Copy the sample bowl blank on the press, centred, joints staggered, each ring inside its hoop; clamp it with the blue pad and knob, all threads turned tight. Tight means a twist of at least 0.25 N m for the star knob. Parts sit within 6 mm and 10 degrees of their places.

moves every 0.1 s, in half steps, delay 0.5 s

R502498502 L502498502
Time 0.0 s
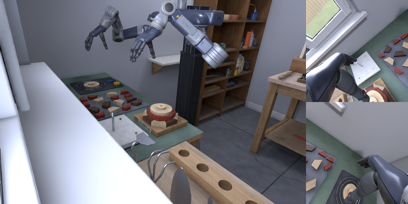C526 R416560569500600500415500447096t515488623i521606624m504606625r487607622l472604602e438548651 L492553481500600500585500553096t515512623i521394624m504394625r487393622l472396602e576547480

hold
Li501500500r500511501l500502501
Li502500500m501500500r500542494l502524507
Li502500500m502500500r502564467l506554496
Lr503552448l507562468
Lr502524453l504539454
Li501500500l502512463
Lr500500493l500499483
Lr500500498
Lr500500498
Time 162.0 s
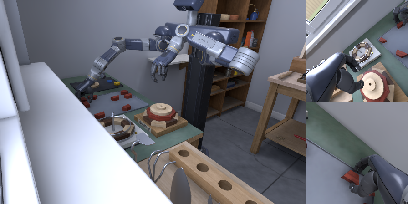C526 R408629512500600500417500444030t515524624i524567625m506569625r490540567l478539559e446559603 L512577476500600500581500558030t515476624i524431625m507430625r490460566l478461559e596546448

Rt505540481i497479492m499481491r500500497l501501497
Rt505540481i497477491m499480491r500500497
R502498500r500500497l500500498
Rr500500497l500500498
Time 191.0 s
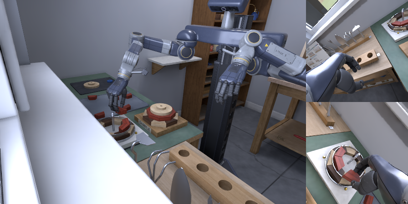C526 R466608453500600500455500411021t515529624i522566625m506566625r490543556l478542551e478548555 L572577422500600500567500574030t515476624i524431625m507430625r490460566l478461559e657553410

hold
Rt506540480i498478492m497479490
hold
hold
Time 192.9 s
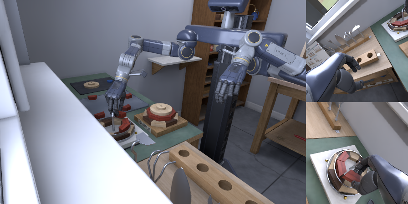C526 R465611451500600500460500409021t513530624i522566625m505566625r490543556l478542551e478550554 L572577422500600500567500574030t515476624i524431625m507430625r490460566l478461559e657553410

R508502503500510502500
R511500506500518500500t505531487i499482494m501484493
R510500503500514500500t501511497i500494498m500494498
Rt500499500i500501500m500501500
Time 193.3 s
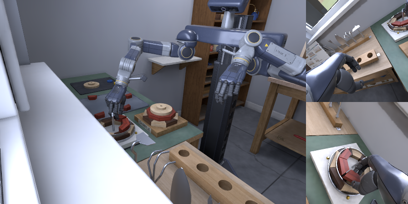C526 R465615451500600500460500409021t513530624i522566625m505566625r490543556l478542551e478551553 L572577422500600500567500574030t515476624i524431625m507430625r490460566l478461559e657553410

Rt500498500i499502500m499502500
Rt500498500i499504500m499503500
Rt500497500i500504500m499504500
Ri500503500
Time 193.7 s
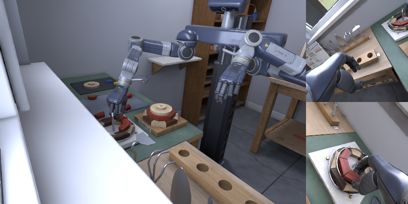C526 R467616452500600500451500413022t513529624i523566625m506566625r490543556l478542551e478550553 L572577422500600500567500574030t515476624i524431625m507430625r490460566l478461559e657553410

Rt501496500i501500500m501501500r500499502l500499501
Rt501498500m502499500r500497503l501497503
Rt501499500i501499500r500498506l500499504
Rt501500500i501500500r500499504l501498504
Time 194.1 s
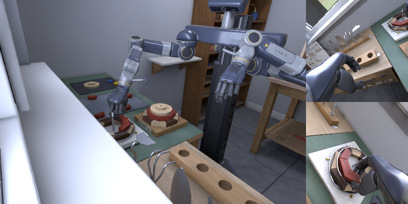C526 R467616452500600500451500413029t513526624i522570625m504570625r490543556l478542551e478550553 L572577422500600500567500574030t515476624i524431625m507430625r490460566l478461559e657553410

Rr500500503l501499506
Rr500500502l501499504
R502494502r500500502
R501476504r500500502l500500501
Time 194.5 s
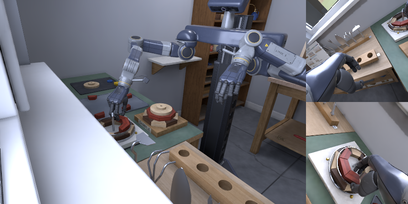C526 R467616452500600500451500413032t514523624i523570625m506570625r490540559l478540553e478550553 L572577422500600500567500574030t515476624i524431625m507430625r490460566l478461559e657553410

R501460508500502500500t501498500i500503500m500503500r500500502l500500501e503474509
R502466529500514500500r500500502
R502482553500530500500r500500502
R501496577500544500500t500499500
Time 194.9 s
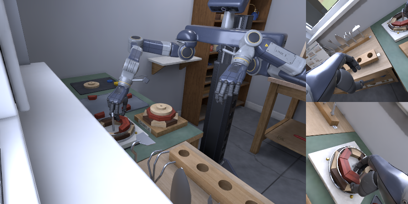C526 R467616452500600500451500413032t514523624i523570625m506570625r490540563l479539558e478550553 L572577422500600500567500574030t515476624i524431625m507430625r490460566l478461559e657553410

R500506593500552500500
R501510601500556500500e510508558
R503510604500558500500e510516556
R503510604500558498500
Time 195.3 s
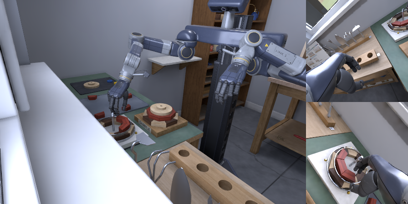C526 R467609457500600500442500419037t515521624i523573625m506573625r490540565l479539559e479544557 L572577422500600500567500574030t515476624i524431625m507430625r490460566l478461559e657553410

R501510603502558498500
R501512603502560498500
R503512604502560500500e515498537
R503512604502558500500e517496537
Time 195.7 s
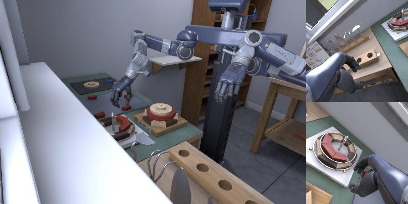C526 R467611479499600499414499449037t515521624i523573625m506573625r490540566l479539559e481544570 L572577422500600500567500574030t515476624i524431625m507430625r490460566l478461559e657553410

R503510604502558498500e518500539
R503510604500558498500e522502542
R503512604502558500500e522500540
R501512603502558498500e525492536
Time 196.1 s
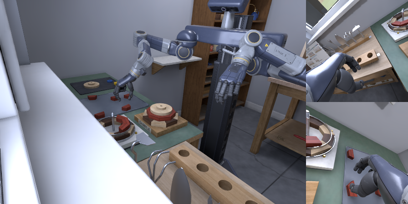C526 R467614501500600499400500491037t515521624i523573625m506573625r490540566l479539559e485545581 L572577422500600500567500574030t515476624i524431625m507430625r490460566l478461559e657553410

R501510601500558498500e529492539
R502508595500556500500e529500539
R504510583502550500500
R502518557502532498500
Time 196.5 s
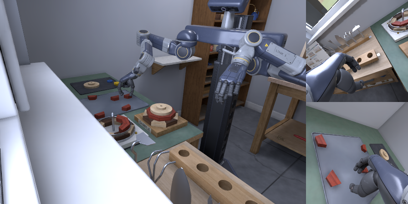C526 R467616524499600499406500535037t515521624i523573625m506573625r490540566l479539559e490545590 L572577422500600500567500574030t515476624i524431625m507430625r490460566l478461559e657553410

R501524531502514498500
R500516512500504500500
hold
hold
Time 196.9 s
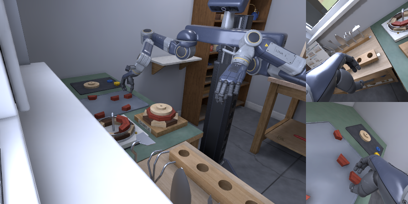C526 R467618544499600499428500570037t515521624i523573625m506573625r490540566l479539559e496544599 L572577422500600500567500574030t515476624i524431625m507430625r490460566l478461559e657553410

hold
hold
hold
hold
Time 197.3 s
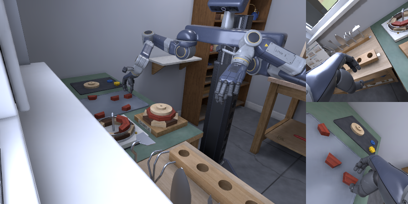C526 R467622548500600499433500574037t515521624i523573625m506573625r490540566l479539559e498546601 L572577422500600500567500574030t515476624i524431625m507430625r490460566l478461559e657553410

hold
R504512499
R507526497502500500500
R506530499
R502526500e491510491
R502516500
hold
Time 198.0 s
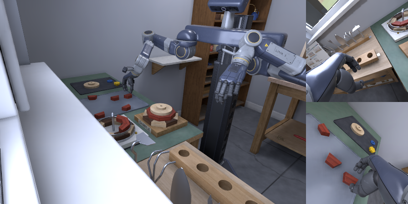C526 R467622548500600500433500574037t515521624i523573625m506573625r490540566l479539559e497547601 L572577422500600500567500574030t515476624i524431625m507430625r490460566l478461559e657553410

hold
Rt500504500i500496500m500496500
R502500500t500511500i500488500m500488500
Rt500511500i500488500
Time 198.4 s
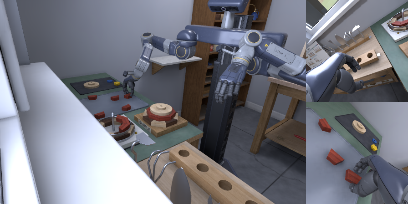C526 R467628548500600501433500574037t515521624i523573625m506573625r490540566l479539559e495550599 L572577422500600500567500574030t515476624i524431625m507430625r490460566l478461559e657553410

Rt500510500i500494500m500493500
Rt501507498i499497498m500497498
Rt502525491i498489495m500490494r500500498l500500498
Rt505538482i497480492m499482490r500500497l501500497
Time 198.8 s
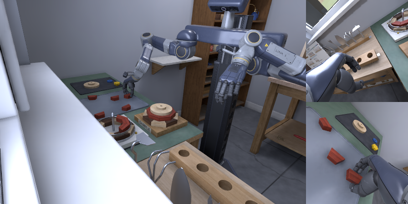C526 R467628548500600501433500574030t515524624i524569626m506569625r490540566l479539559e495550599 L572577422500600500567500574030t515476624i524431625m507430625r490460566l478461559e657553410

Rt505541479i497478492m499480490
Rt505541480i497477492m499479491r500500497l501501497
Rr500500497
Rm499479490l500500498
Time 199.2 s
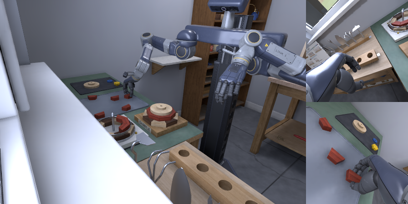C526 R467628548500600501433500574023t515527624i523566625m506565625r490540566l479539559e495550599 L572577422500600500567500574030t515476624i524431625m507430625r490460566l478461559e657553410

Ri498477491r500500497l500500498
hold
R502496502r500501497l500501498
R502478502
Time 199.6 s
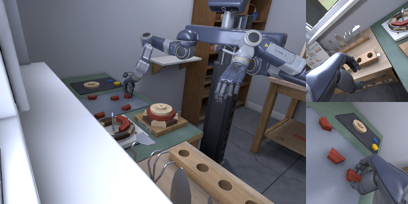C526 R467629548500600501433500574021t515529624i523565625m507565625r490540561l479540555e495550599 L572577422500600500567500574030t515476624i524431625m507430625r490460566l478461559e657553410

R502454500
R501428492i495479492r499501499l500501499
R501412482500498500500e503454492
R501430468500484500500t506540480i496479492m496479490r499501499l500501499e498458486
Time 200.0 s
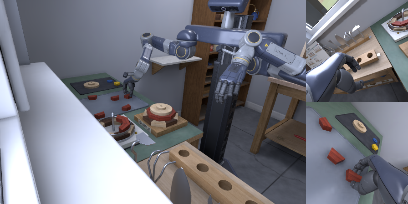C526 R467628548500600501433500574021t515528624i525564625m509565625r491540559l479540553e496550599 L572577422500600500567500574030t515476624i524431625m507430625r490460566l478461559e657553410

R501458454500468500500e494474487
R499478439500456500500e487486480
R499484427500450500500t506541479i497478491r500501499e480492473
R499486415500446500500e475498466
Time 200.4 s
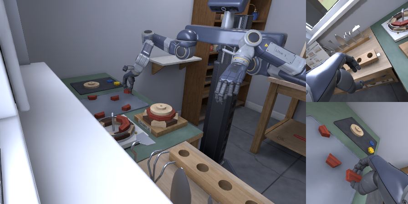C526 R467614546500600500432500574021t515529624i523565625m509565625r490541557l478541552e497543600 L572577422500600500567500574030t515476624i524431625m507430625r490460566l478461559e657553410

R499486409500444500500e473510466
R500486407498442500500e474528468
R500486407498442500500
R498486407498442502500
